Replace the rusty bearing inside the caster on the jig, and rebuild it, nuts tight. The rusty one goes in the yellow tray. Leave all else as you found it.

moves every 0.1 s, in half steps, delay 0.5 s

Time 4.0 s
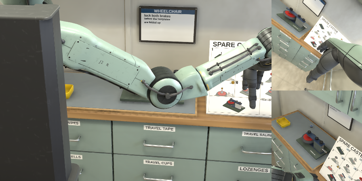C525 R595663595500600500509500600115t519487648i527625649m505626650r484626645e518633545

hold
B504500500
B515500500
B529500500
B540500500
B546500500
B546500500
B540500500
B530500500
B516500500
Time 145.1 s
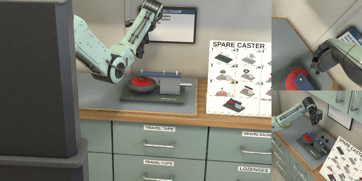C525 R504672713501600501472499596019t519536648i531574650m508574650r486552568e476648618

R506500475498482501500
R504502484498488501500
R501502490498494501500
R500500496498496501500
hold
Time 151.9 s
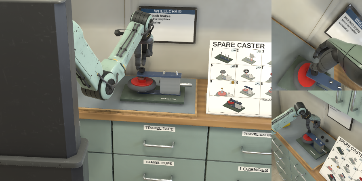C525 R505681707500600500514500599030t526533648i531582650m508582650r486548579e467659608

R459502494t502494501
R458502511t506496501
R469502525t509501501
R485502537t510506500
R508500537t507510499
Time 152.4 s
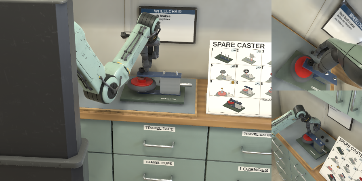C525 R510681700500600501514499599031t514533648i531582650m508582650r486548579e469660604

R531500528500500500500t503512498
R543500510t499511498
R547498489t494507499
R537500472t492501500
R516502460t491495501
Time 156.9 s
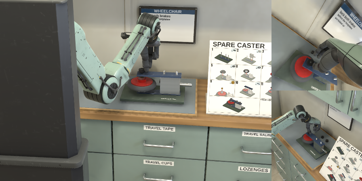C525 R510682699500600500514500599030t515533648i531582650m508582650r486548579e469661604

hold
hold
hold
hold
R500500500500466500500i500498500
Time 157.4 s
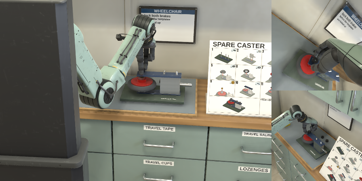C525 R506682696500600500514500599035t519529649i531582650m508582650r486548579e466663600

R500500500500434500500t501505499i499496499m500497499
R503498501500422500500t500502500i500499500m500499500
R503500501500420500500t500504499i500498499m500498499
R503498501500418500500t500499500i500501500m500501500
R500498500499418503500i500501500
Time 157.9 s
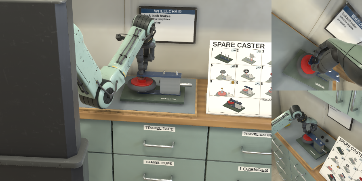C525 R506682696500600500510500600034t519529649i531582650m508582650r486548579e466663600

R500496500499442503500t500498501m500501501
R500498500500476500500
hold
R499498498m500499500
Rt500504500i500496500m500496500
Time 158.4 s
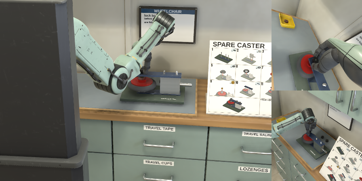C525 R506682696501600500438500579029t520532648i531580650m508581649r486548579e478654609

Rt500506500m500495500
Ri500495500m500495500
Rt500505500i500495500m500494500
Rt500499500i500495500m500494500
Rt500502499i500499500m500498499
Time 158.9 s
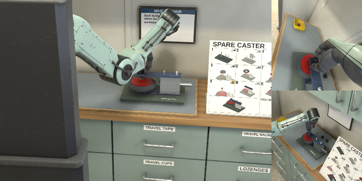C525 R506682696500600500425500566031t519531649i531581650m508581650r486548579e482648614

Rt501517495i499494498m499492496r500500498
Rt503532489i498488495m499487493r500500496
Rt504539484i497483493m499483491
Rt504536485m499483492r500500496
R498500501500526500500t504536485m499482492r500500497
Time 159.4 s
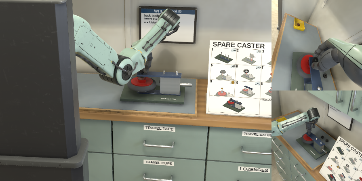C525 R506682696500600500425500566021t520534649i531574650m509575651r486548579e482648614

R498500501500560500500r500500497
R500500500500578500500r500501497
R501500502500582500500
R501500502502582499500r500501497
R502500503502580499500
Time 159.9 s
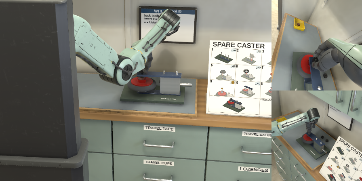C525 R506682696500600500431500572016t519538648i530573649m508574649r486548574e481650612

R504498502499578498500t513535485i497486495m499481491r500501497
R505498501499578498500
R505498501501578497500t518535485r500502499
R507498500501580497500t522535486i497489496m497479490
R510498497499580498500t526535486m497478490
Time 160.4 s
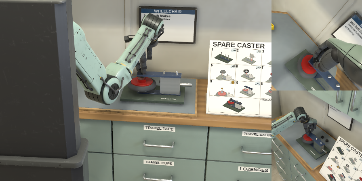C525 R505682696499600500499500600015t511539647i531570648m508575650r486550570e468662601

R502498499497574499500i497486495m498481491
R498498501499546498500t525533485i495482492m500488494r500500499
R491496508499516498500t512533486i496480492m500493498
hold
hold
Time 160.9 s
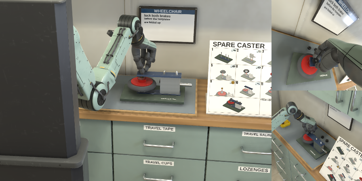C525 R506682696499600501561500579011t507541646i532572649m507571648r486552568e460665600

R492498510500498500500t514532487i496478493m500494498
hold
hold
R492500510t515530487i495477491m499493497
Rt515527489i495477491
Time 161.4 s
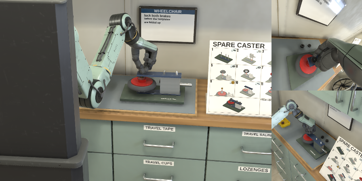C525 R507682695500600500581500558002t509545646i532574650m507560644r486552567e457665603

Rt514516495i496484494m500498499r500499503
Rt511495502i498499498m501511502r500497507
Rt510479504i500508499m501518503r500499509
Rt510477504i500509499m501521504r500500508
Rt512478504i500510500m500515502r500499506
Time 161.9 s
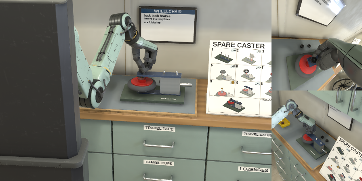C525 R507682695501600501581499558000t507552644i532573651m507560646r486552567e457665603

Rt513486502i499504500m500507501
Rt504497500m500502500r500499502
R503494498t500503500i500499500
R502476499
R499458503500498500500
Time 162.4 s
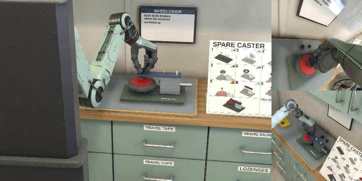C525 R506682696500600501581499559029t515533648i531581650m508579650r486550577e457664603

R502466511498492501500
R504484519498486501500
R507496528500480500500
R511500535500476500500
R513500541500470500500
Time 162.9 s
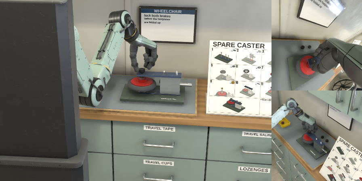C525 R506678696500600501581499559036t520528649i531583650m508584650r487549580e457664604

R513500546502466499500
R513500550502464499500
R513500550501464502500
R515502549501464502500
R515510549503464501500
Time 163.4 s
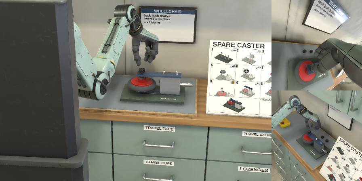C525 R508675703500600499569501573035t520529649i531583650m508584650r487549580e461660609

R514540547503466501500
R512570544502468499500
R510588536502474499500
R509592527504480500500
R506580518504486500500
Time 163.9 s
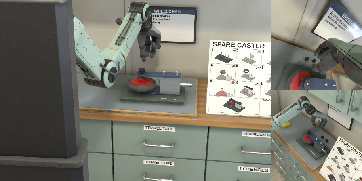C525 R512676717500600499540501592035t520529649i531583650m508584650r487549580e468652617

R503562510502492499500
R502534503
R500512500
hold
hold
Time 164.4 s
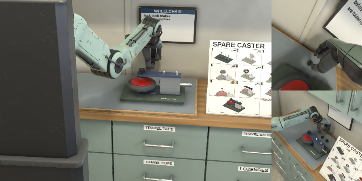C525 R515696727500600499515501599035t520529649i531583650m508584650r487549580e474645622

hold
R499516498
R498530497
R499530498
R500520500
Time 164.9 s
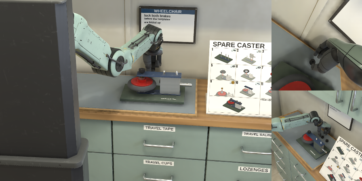C525 R515702728500600500513500599035t520529649i531583650m508584650r487549580e475644623

R500510500
hold
hold
Rt500502500i500499500m500498500
Rt500505500i500495500m500495500
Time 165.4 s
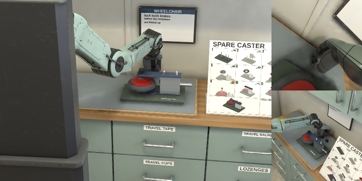C525 R515708728500600499513500599035t520529649i531583650m508584650r487549580e475644622

Rt500505500
Rt499505500i500495500m500495500
Rt499505500i500495500m500495500
Rt500505500i500495500m500495500
Rt500500499i500495500m500498500
Rt500504499i499499499m500498499
Rt501509497i499497498m500497498r500500497
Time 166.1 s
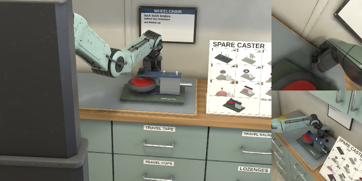C525 R515709728500600500513500599027t520533649i531579650m508579650r487549580e475644622

Rt501513497m500496498r500500496
R500496500i499496499
R500478500i499495499m500495498r500500497
R501458497501498502500r500500497
R502436492500494500500r500500497
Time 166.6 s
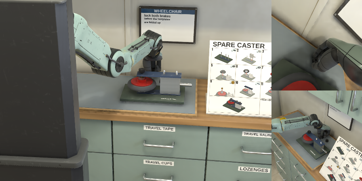C525 R515709728500600500513500599021t519534649i531574650m508576650r487549580e475644622

R505420485500490500500t501511497i499494498m499494498r500501497
R509412481500486500500t501512497r500501497
R513412471498482501500r500501497
R517414462498476501500r500501497
R521420457498470501500
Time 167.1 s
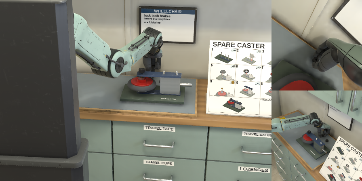C525 R515704728500600500513500599019t520537648i530576650m508576650r487549574e475645622

R522442455498466501500
R523466452498466501500r500501498
R522486450499466503500
R522496450499466503500
R524500451498466501500t499511497i500497500m500493497
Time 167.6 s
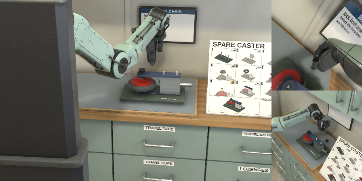C525 R518680721501600501497499600019t520537648i530575649m508576650r486550570e479644620

R523500452498466501500
R520500456498468501500
R518500459498472501500
R515500466498476501500
R513500474498482501500
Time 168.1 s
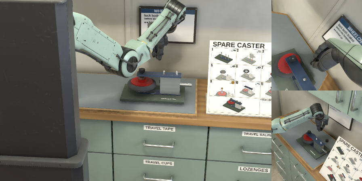C525 R524672707501600501463499593017t520538648i530573649m507576650r486551567e489641616

R507500484498488501500
R504500491
R502500496497498499500
hold
hold
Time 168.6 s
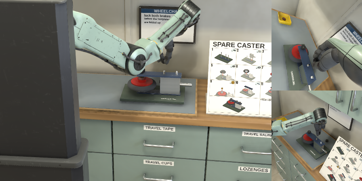C525 R529672696500600501440499580017t520538648i530572649m508577650r486551567e494638614

hold
hold
R495510496
R493520492
R492524491t498510497i500499499m500492497
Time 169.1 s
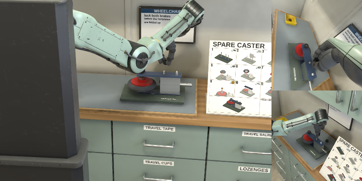C525 R530672694500600499436501577017t520538648i530572649m508577650r486551567e496637615

R493522492
R495522496
R497518499
R500512500
R500504500
hold
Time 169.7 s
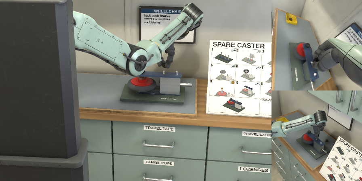C525 R529676692500600499436501577017t519538648i530572649m508577650r486551567e494640613

hold
hold
R500508500
R500514500501502502500
R500510500501514502500
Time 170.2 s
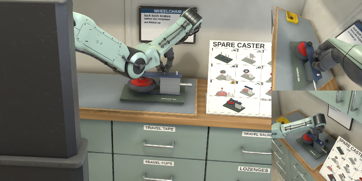C525 R529679692500600499436501577017t519538648i531573649m508577650r486551567e493641612

R498502501502528499500
R498500501501536497500
R498500501500536500500
R498500501500536500500
R498500501500536500500
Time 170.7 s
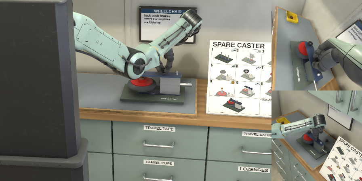C525 R529681692499600500438500578017t519538648i531573649m508577650r486551567e493642611

R498500501500536500500
R498500501500536500500
R498500501500534500500
R499500503499534498500
R499500503499536498500
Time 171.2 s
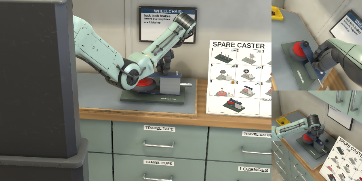C525 R528681692500600500464500593017t518538648i531572649m508577650r486551567e487650607

R498500501500534500500
R500500500500520500500t501511497m500491496
hold
R500500500
hold
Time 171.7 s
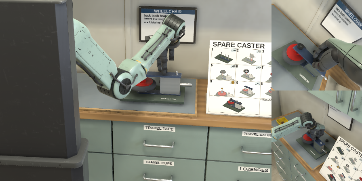C525 R528681693500600500501500600018t518538648i530572649m508577650r486551567e479657603

hold
Rt500505498i500500501m500495498
Rt500499500i500499500m500499500
Ri500501500m500501500
hold
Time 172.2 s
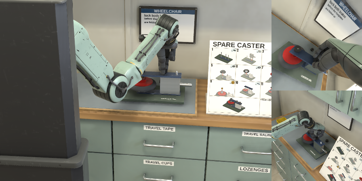C525 R528681693500600500513500599018t519538648i530572649m508577649r486551567e478658602

Rt500499500i500502500m500501500
Ri500502500m500501500
Rt500495500i500505500m500505500r500500501
Rt500494500i500507501m500506500r500498506
Rt501495500i500506501m500504500r500497508
Ri500504501m500501500r500497508
R495500512i500502500m500499500r500499506
R487500533r500500505
R487498545i500501500
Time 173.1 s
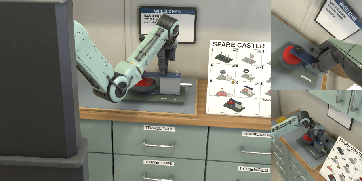C525 R528681693500600500513500599026t518533648i531576649m508581650r486551568e478658602

R496498544
R511500535t499506499
R530500524t498507499
R543500507t495507499
R546500487t492503500
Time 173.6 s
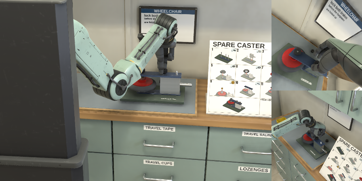C525 R526681697500600500513500599038t519526649i531582650m508583650r487548579e478657604

R534502471t491497501
R516502460t493493501
R490502464t497491502
R468500477t500492501
R460500496t502494501
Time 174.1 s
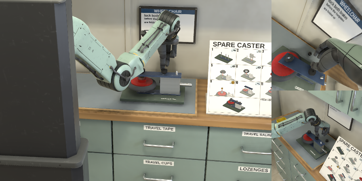C525 R531681704500600500513500599027t524537647i531582650m508583650r486548580e481651610

R459502513t506497501
R469502525t508502500
R485502537t510507500
R508500537t507511499
R530500527t503512498
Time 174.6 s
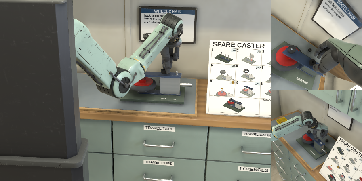C525 R531681696500600501513499599036t512528649i531582650m508583650r486548580e481655605

R542500508t498511498
R545498490t494507499
R537500472t491500500
R517502462t491495501
R493504465t493490502
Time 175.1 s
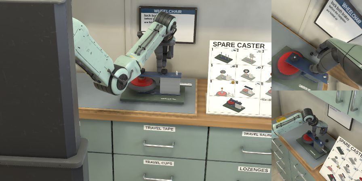C525 R527682703500600500513500599039t526525650i531582650m508583650r486548580e479654608

R469504474t497488502
R458502492t501488502
R455504510t506490502
R465502527t510497502
R483502538t510503501
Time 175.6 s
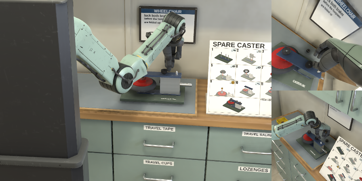C525 R534681698500600500513500599025t516539646i531582650m508583650r486548580e482653606

R509502534t508509500
R530500527t504511499
R543500510t499512499
R545498490t494510499
R538500473t491503500
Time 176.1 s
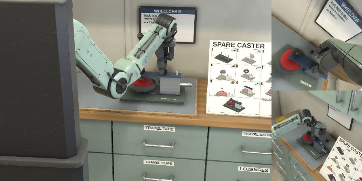C525 R526682699500600500513500599045t517518650i531582650m508583650r486548580e478656605

R521502460t489496500
R505504465t490490501
Rt494486502
R492502495t498487502
Rt501494501
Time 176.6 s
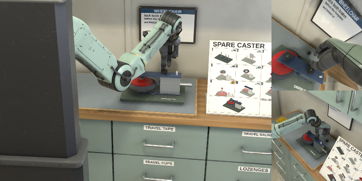C525 R533681703500600500514500599024t528540647i531582650m508583650r486548580e482651609

Rt503499500
Rt504502500
Rt504503500
hold
Rt503502500
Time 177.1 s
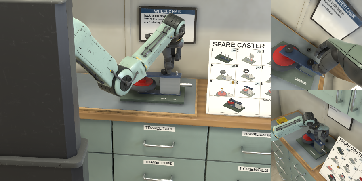C525 R534682697500600500513500599036t516527649i531582650m508583650r486548580e482654606

R490500499t504502500
R473500493
R459500497t505503500
R453500511t507504500
R465500527t508507500
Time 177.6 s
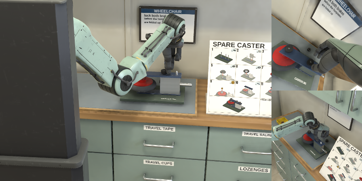C525 R534682697500600500513500599035t518529649i531582650m508583650r486548580e482654606

R486502539t506509499
R511504535t502509499
R532502523t498502499
R540498504t496498500
R539498487t494495500
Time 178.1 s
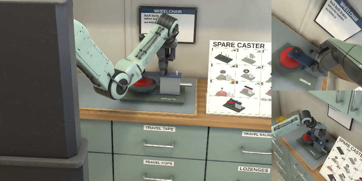C525 R527682697500600500513500599039t520524649i531582650m508583650r486548580e478656604

R531502470t492493501
R516504460t493490502
R492504454t495487502
R466502457t499489502
R464500470t501494501
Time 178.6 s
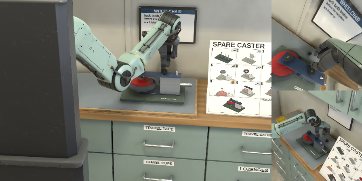C525 R532682704500600500513500599027t525536648i531582650m508583650r486548580e481651610

R480500486t502501500
Rt503504499
Rt502505499
hold
Rt501501500
